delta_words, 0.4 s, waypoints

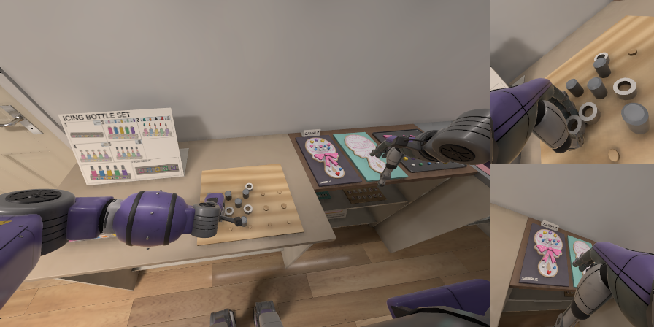R 394 368 313, 0 100 0, 34 0 94, 96, tips 15 -12 123, 21 106 124, 4 106 125, -13 107 122. L -93 586 268, 0 100 0, 9 0 -100, 28, tips 15 -26 124, 23 -68 125, 6 -69 125, -10 -40 65. Base. Camera 1430, 0 75 66, 100 0 0

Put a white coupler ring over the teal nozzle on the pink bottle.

R right 0t500500500 L left 1 up 21 ccw 1 close 16t501488498i499506499m500507498r500500496
